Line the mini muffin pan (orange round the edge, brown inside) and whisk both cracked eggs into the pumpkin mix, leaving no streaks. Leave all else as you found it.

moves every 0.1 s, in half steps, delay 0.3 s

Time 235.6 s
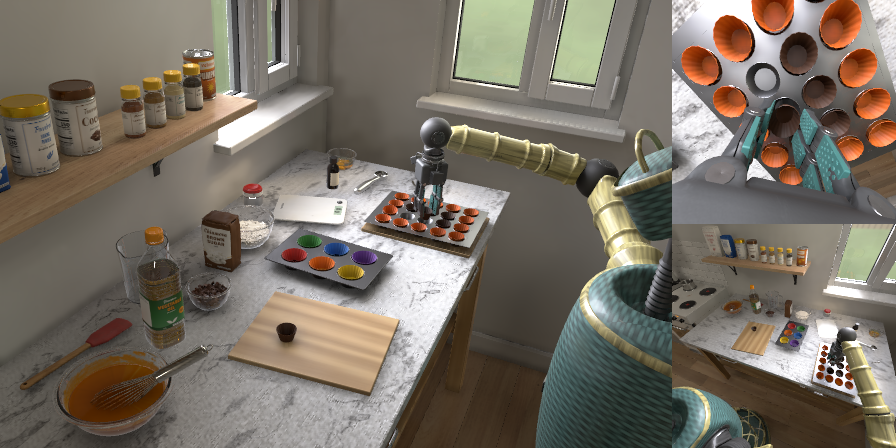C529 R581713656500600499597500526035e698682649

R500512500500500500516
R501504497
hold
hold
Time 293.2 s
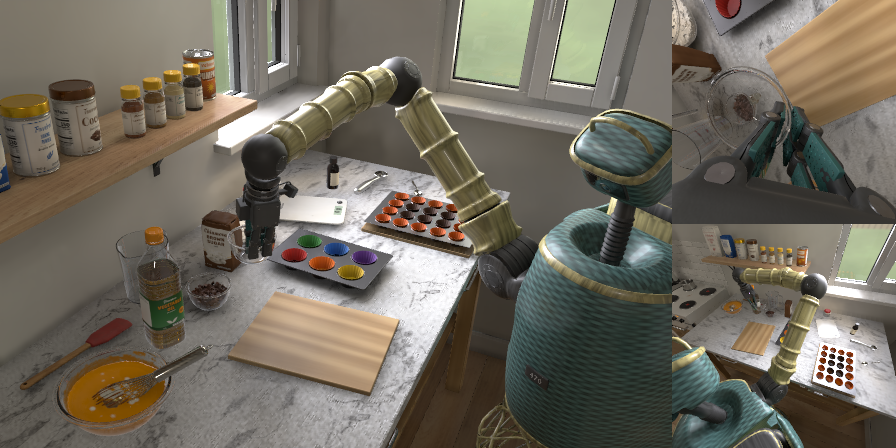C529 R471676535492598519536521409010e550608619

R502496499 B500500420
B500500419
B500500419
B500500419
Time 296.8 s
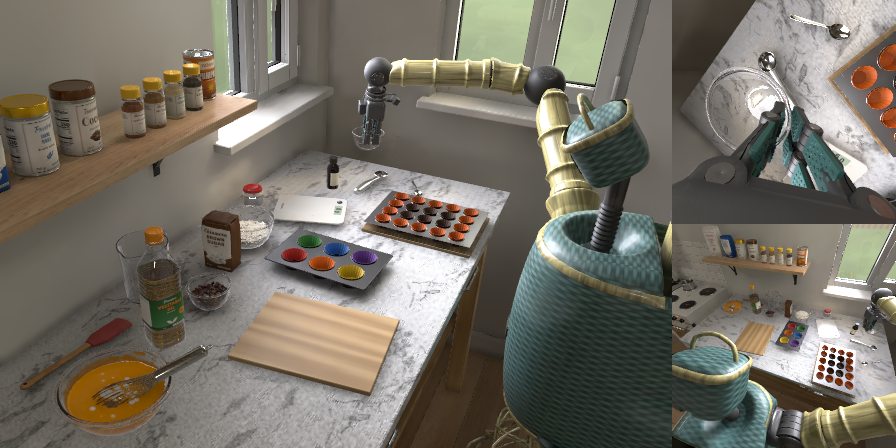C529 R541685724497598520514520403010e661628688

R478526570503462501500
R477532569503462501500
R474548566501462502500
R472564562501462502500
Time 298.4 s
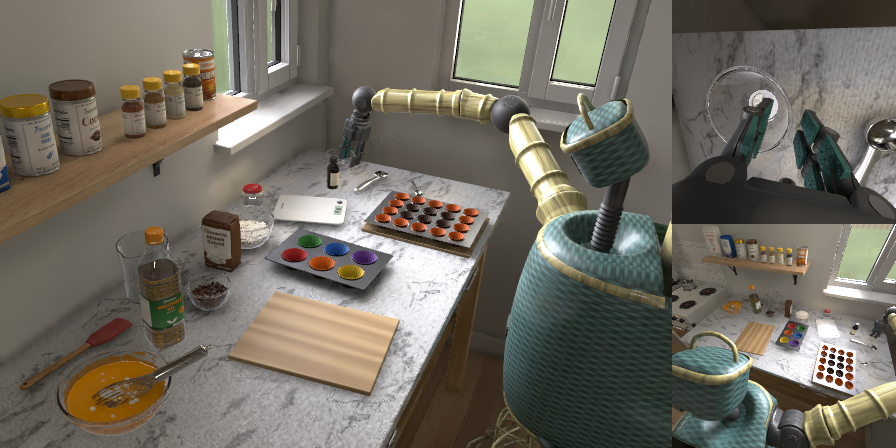C529 R528720762484598514575521438039e645654700

hold
hold
hold
R502496499
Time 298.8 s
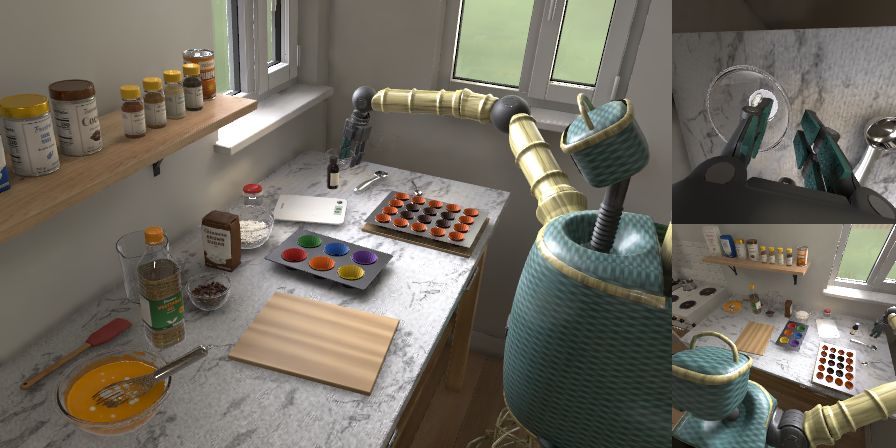C529 R528720762484598514575521438040e645654700

hold
hold
hold
hold
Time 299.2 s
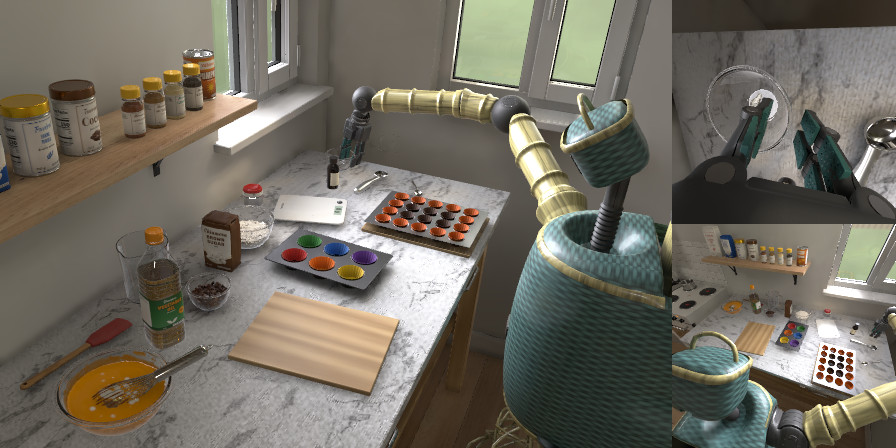C529 R528720762484598514575521438040e645654700

hold
R499494498
R502476495
R508452488500498500500
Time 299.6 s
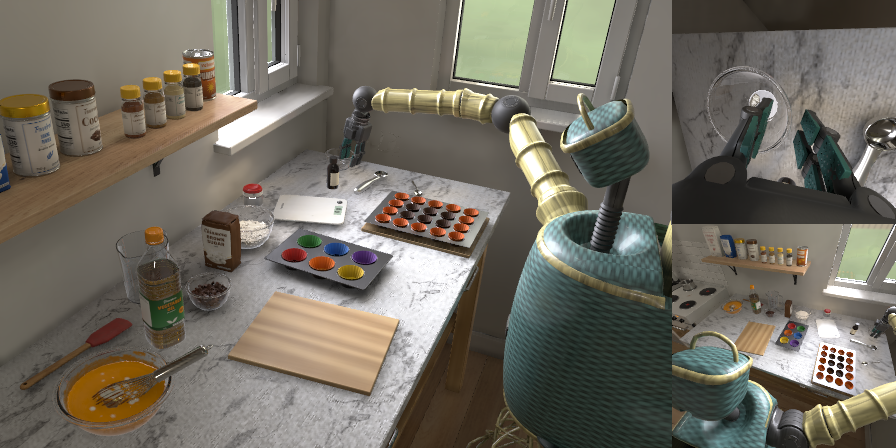C529 R528720762484598514575521438040e645654700

R509430475504490498500
R509420459507480495503e520462485
R503422446510472493500e521460484
R501430436512466493503e522464486
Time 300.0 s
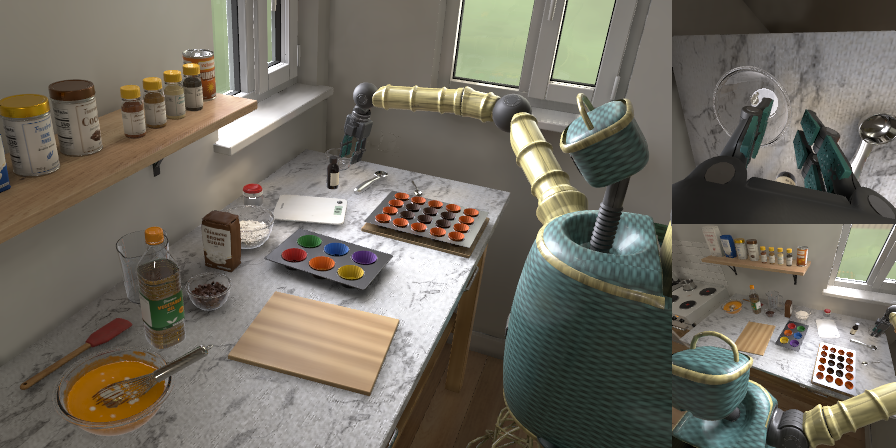C529 R529715761484598513576521438040e646652700

R501438432512462493500
R502446429512462493500
R501456426512462493500
R501466421512462493503
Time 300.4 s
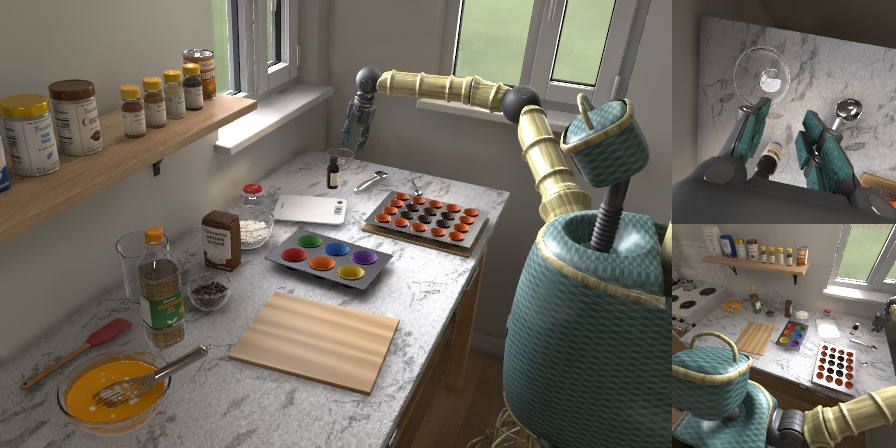C529 R530699750484597517587522456045e651644697

R500476419512462493500
R500482415512464493500
R500488413512464493500
R500490409512462493503
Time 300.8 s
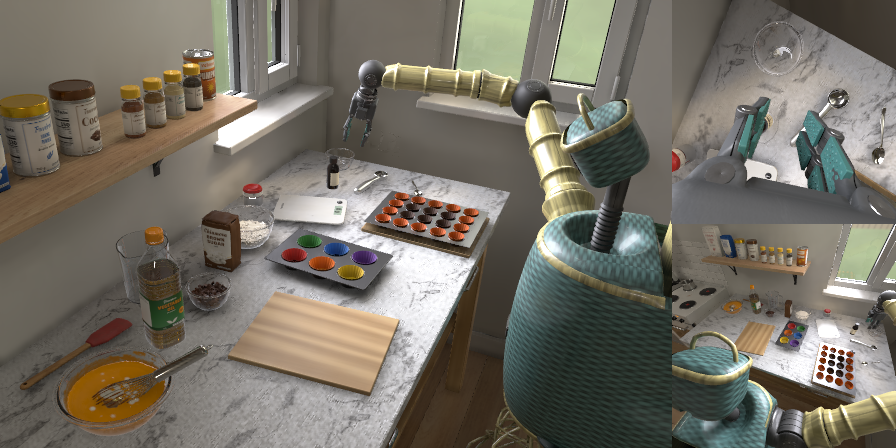C529 R530689734484596522597520485048e657639695

R500492409513462494500
R500494409512462493500
R500494409512462493500
R500494409510462493504
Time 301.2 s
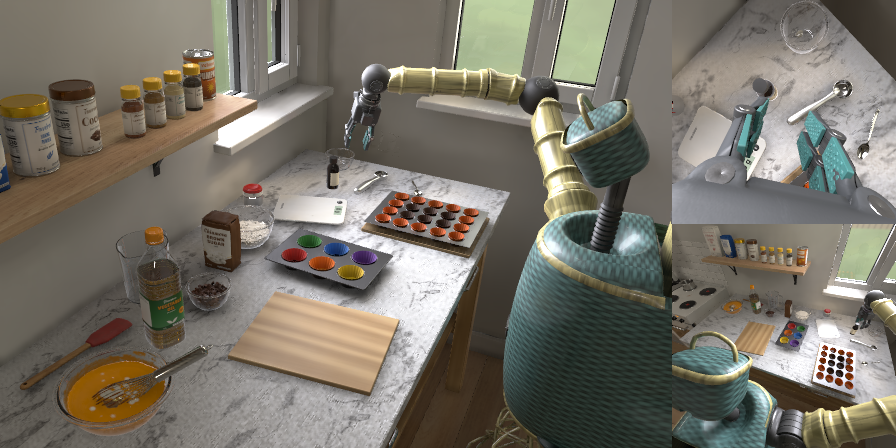C529 R531686715482595527598515515051e662636693

R501494410510464493500
R500494415510466493500
R500494430508472494500
R500496450507480495500
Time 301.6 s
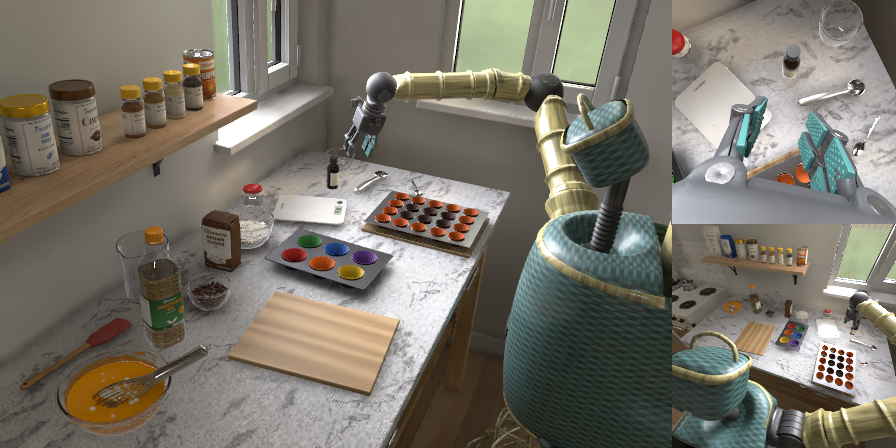C529 R531685695478593530590507543055e663633692

R500498476503490497500
R499500494500496500500
hold
hold
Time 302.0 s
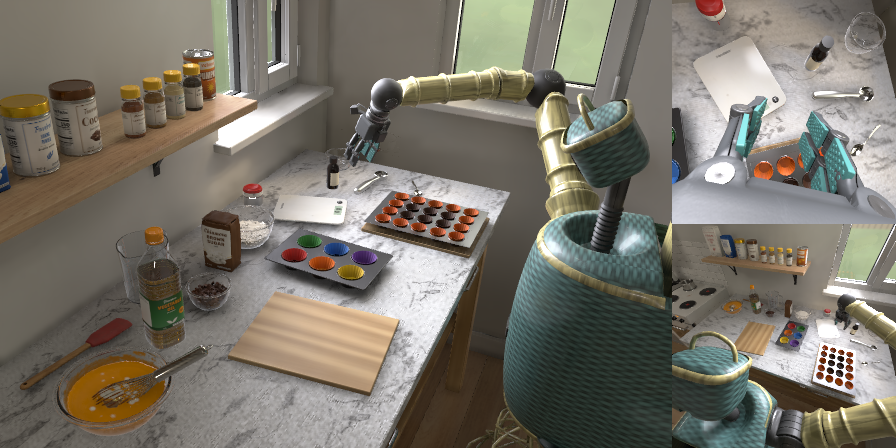C529 R531684681475591532580501560055e663630689

hold
hold
hold
R499502498
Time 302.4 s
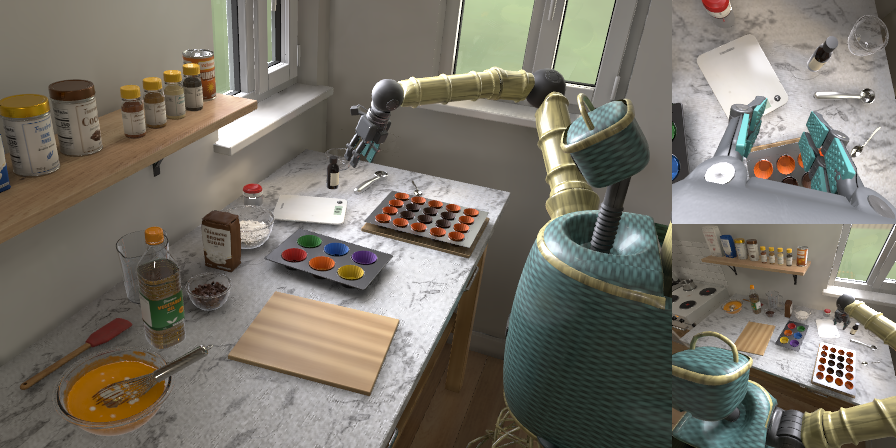C529 R531684680474591532578500563055e663630690

hold
hold
R500498500
hold
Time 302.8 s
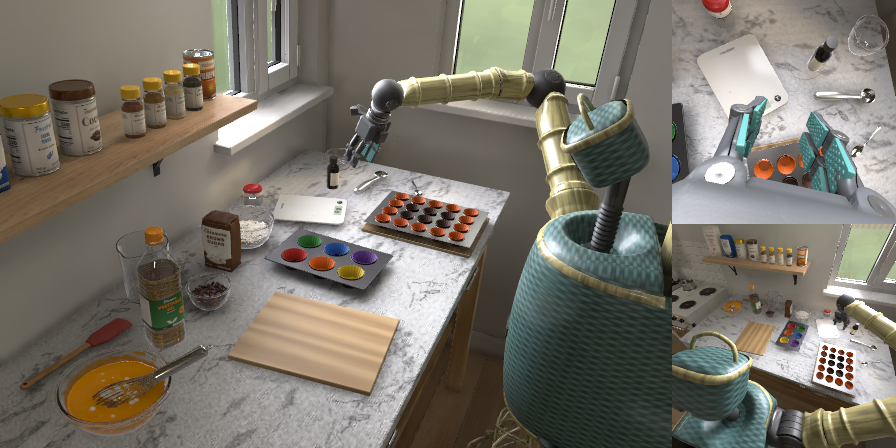C529 R531684680474591532578500563055e663630690

B500500502
B500500507
B500500516
B500500526
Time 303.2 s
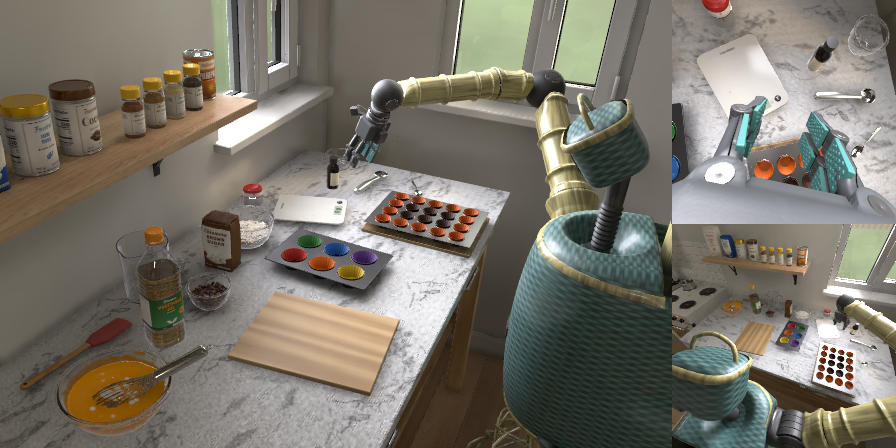C529 R531684680474591532578500563055e663630690

R496500495 B500500535
B500500543
B500500550
B500500557
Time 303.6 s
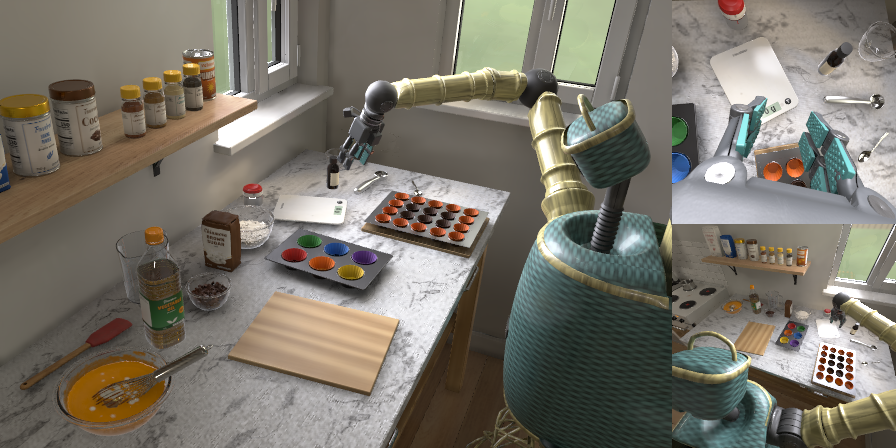C529 R526684675473591531576500566055e655630689

B500500563
R498498496 B500500568
B500500573
B500500577
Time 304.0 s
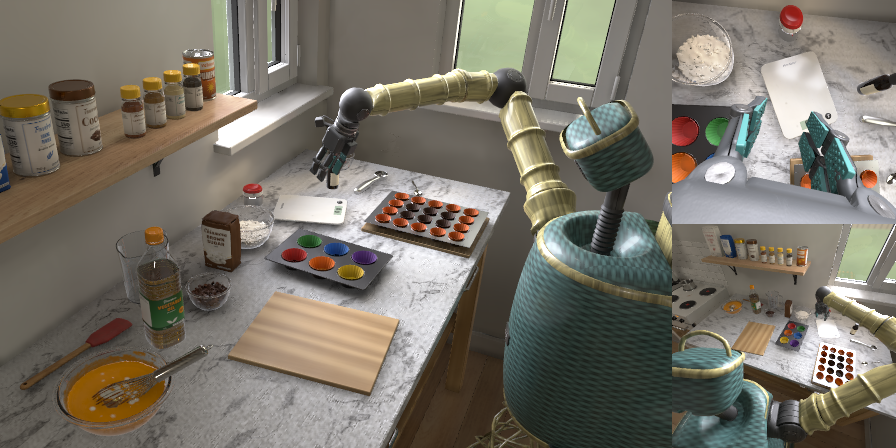C529 R503684651469591526564500577055e630630686

B500500579
R501500497 B500500581
R501500497 B500500582
B500500581
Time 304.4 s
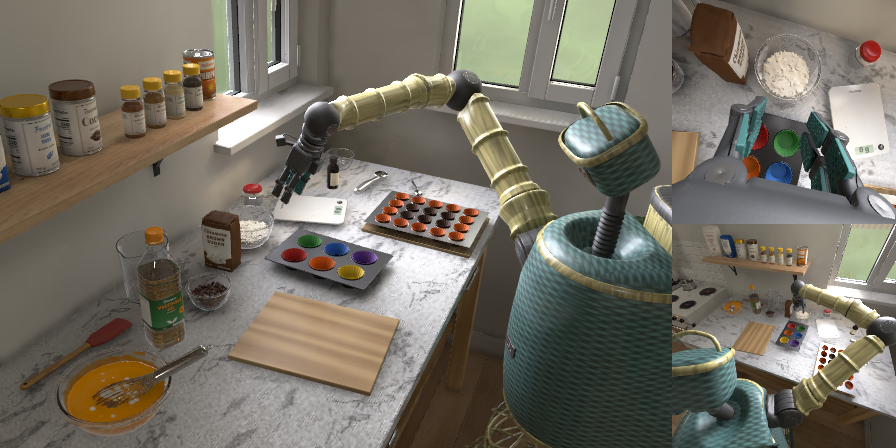C529 R481684618464591520548500587055e595630675

B500500580
B500500578
B500500575
B500500570
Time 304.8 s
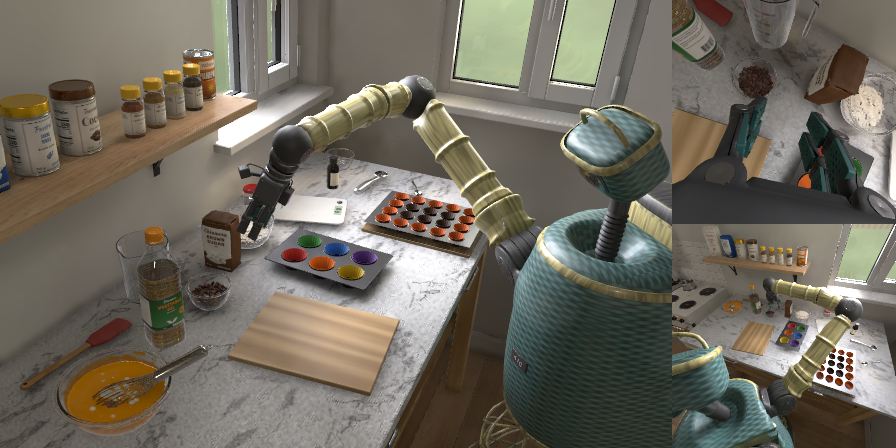C529 R462684564461591509523500597055e560630654

B500500565
B500500559
R501498502 B500500553
B500500546
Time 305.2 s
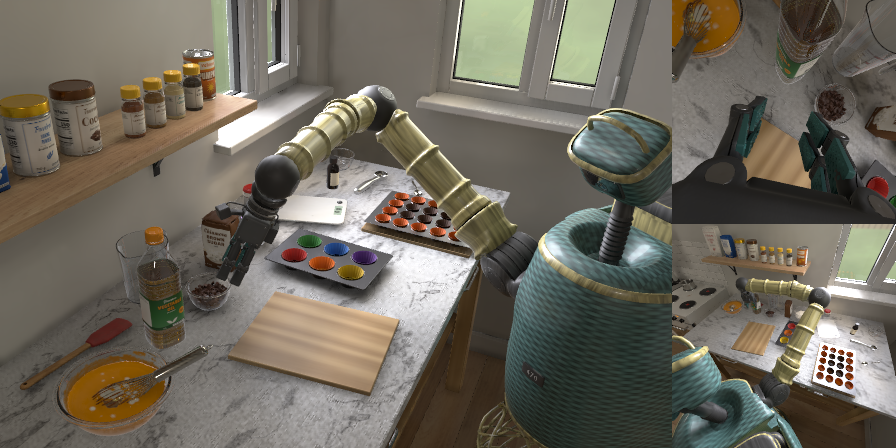C529 R458684518459591500500500600055e533630627

B500500538
B500500529
R501500502 B500500520
B500500512
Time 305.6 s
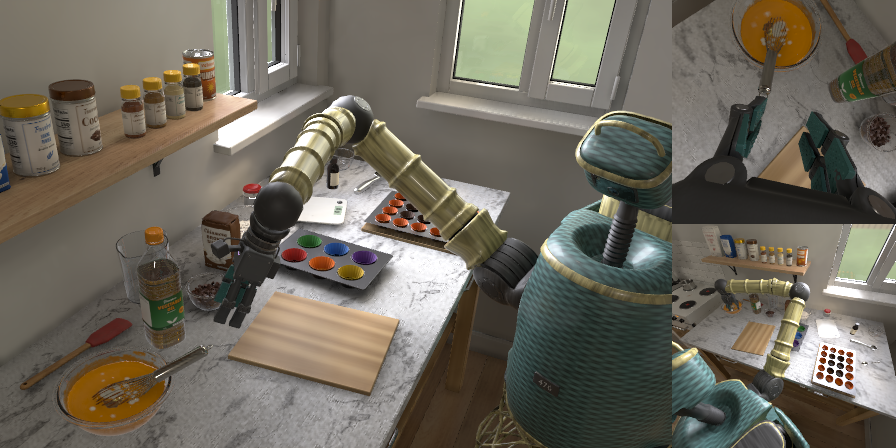C529 R462684484460591494484500599055e518630604

R500498504
hold
hold
R502500499
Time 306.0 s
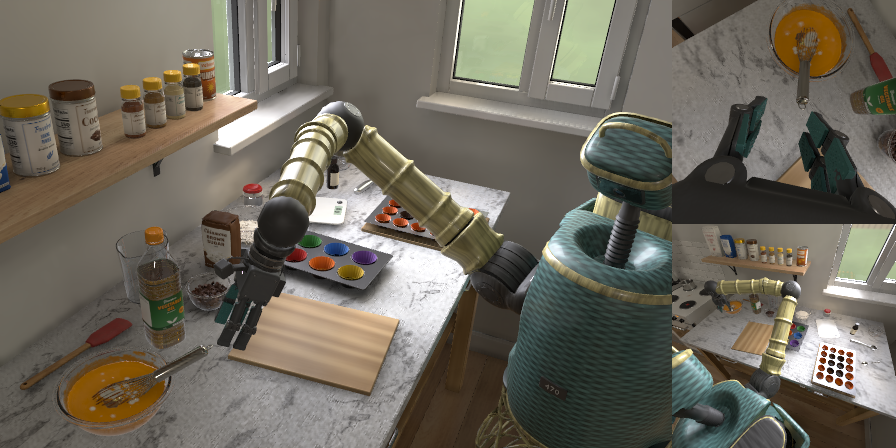C529 R464684472460591491477500597055e513630594

hold
hold
R488502503
R473506507500498500500
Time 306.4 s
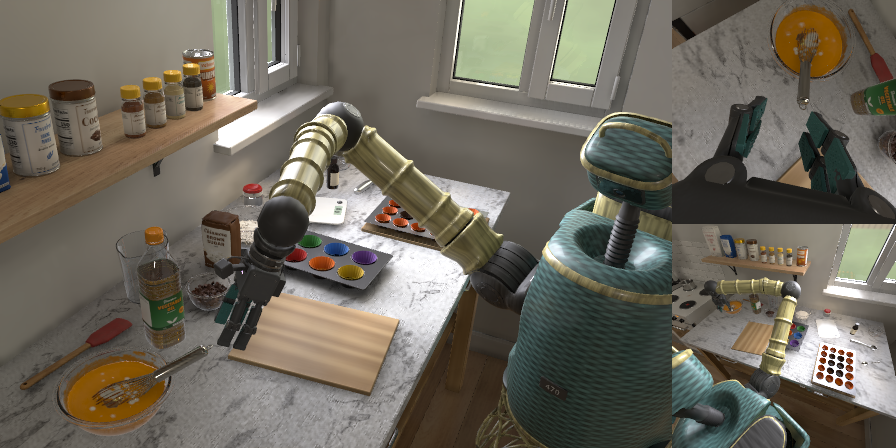C529 R464684471460591491477500597055e513630595

R455512511500496500500
R445514515500494500500
R449512513500494500500
R459508511500496500500
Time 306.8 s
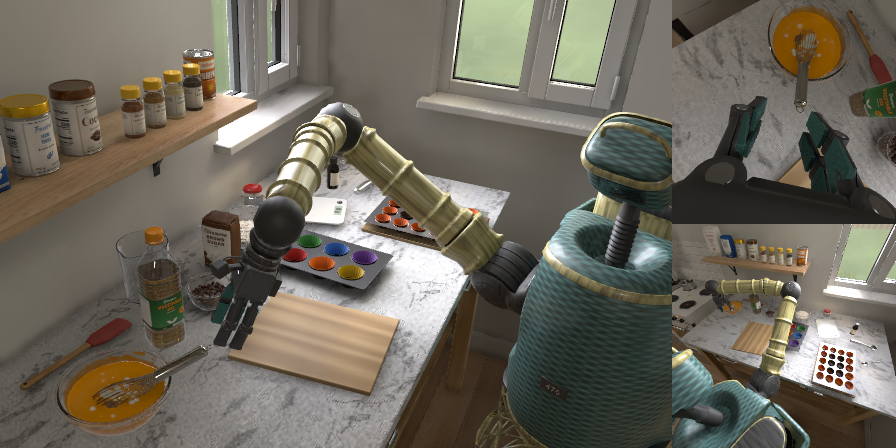C529 R462685472460591490476500597055e512631595

R478508505
R494506501
R502504499
hold
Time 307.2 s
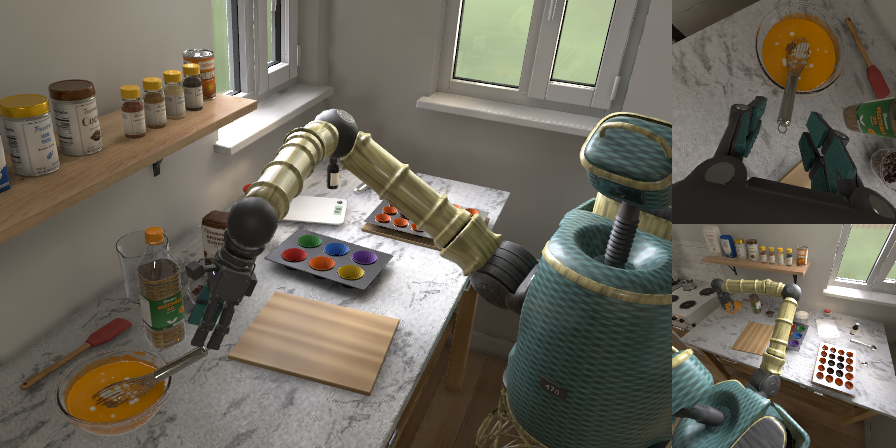C529 R452687475462592489473500596055e510635596

hold
hold
hold
hold
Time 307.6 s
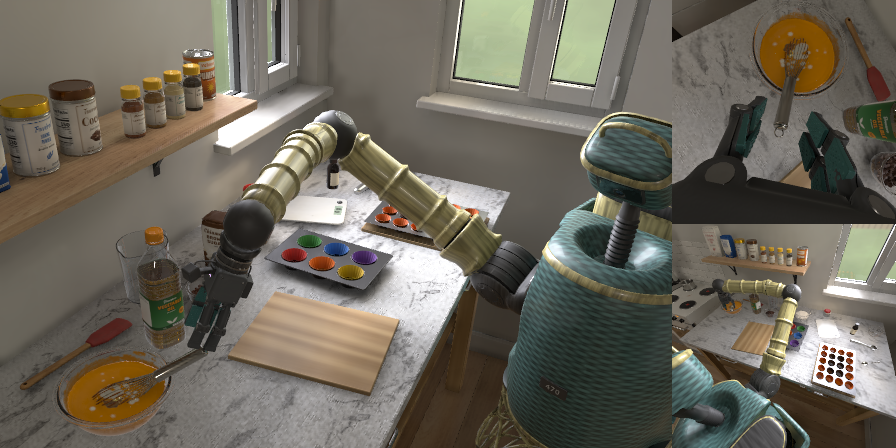C529 R450689475461592489472500596055e509636597

R503498497
hold
hold
hold
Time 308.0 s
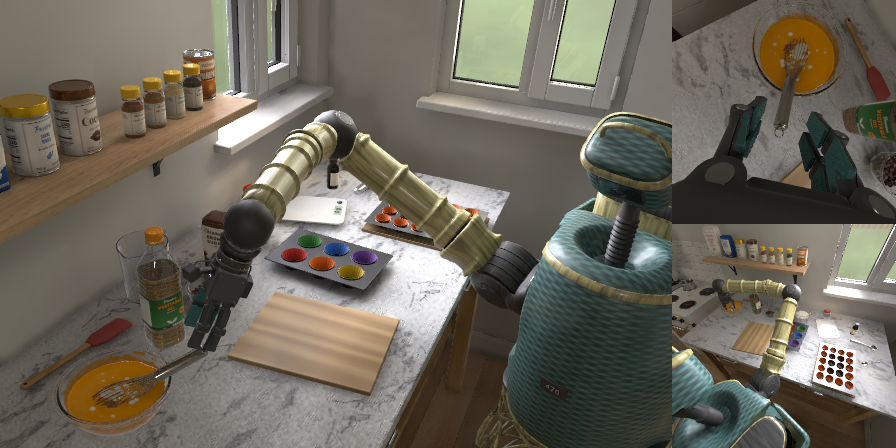C529 R450689475461592489472500596055e509636597

R492520497
R482542495501500497500
R473562492
R471568493
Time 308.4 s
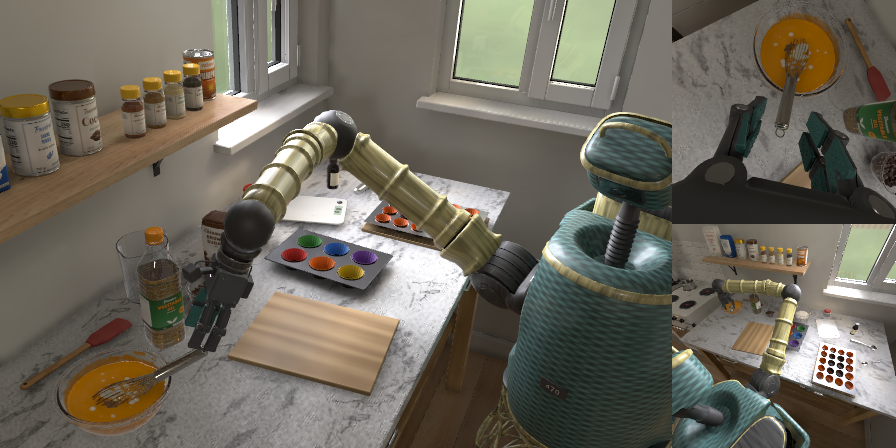C529 R450689475461592489472500596055e509636596

R480554493
R487534495
R495514498
hold
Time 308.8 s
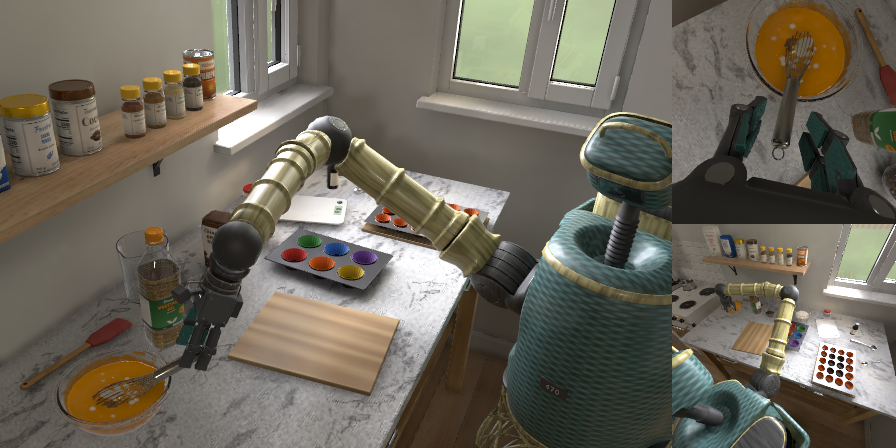C529 R446699474463592489472500596055e506639593

R502498499
R502498499500498500460
R502498499500498500460
R502498499500500500460
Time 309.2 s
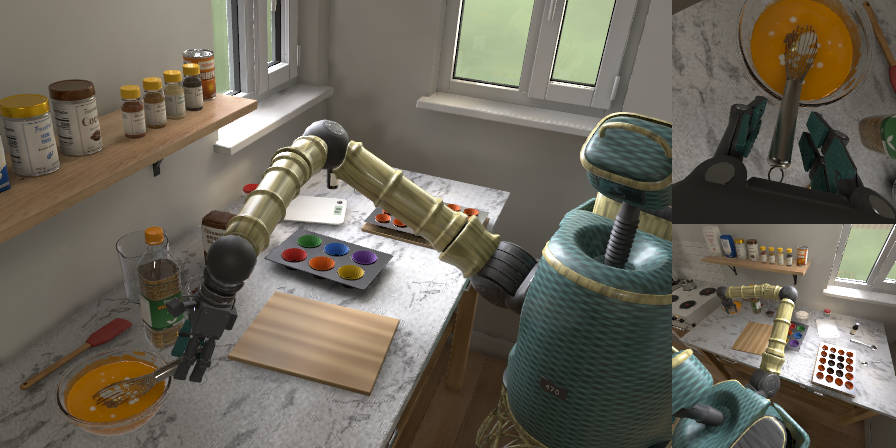C529 R443706473462592489472500596055e505641592

R502500499500502500461
hold
hold
hold
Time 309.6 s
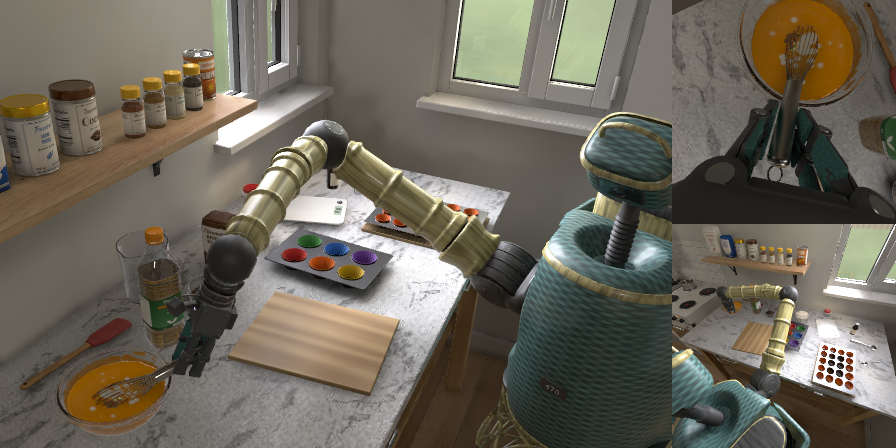C529 R443705473463592489472500596026e505641593

hold
R497488497501500493500
R493478494504500485500
R489466490505506481500
